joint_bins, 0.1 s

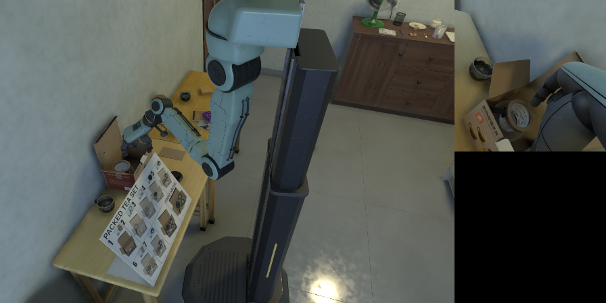R joints 43 2 106 32 -84 -64, 490 -227 921, 9 -11 -99, 93 37 4, 55, tips 20 5 148, 20 107 150, 8 53 89, -13 49 80. Torso joints 767. Base. Camera 64 755 1881, 2 -73 -68, -100 -6 4

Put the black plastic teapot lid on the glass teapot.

139 124 127 131 125 133 103 128 129 128 128 127 128 128 128 128 128 128 128 128 128 128 128
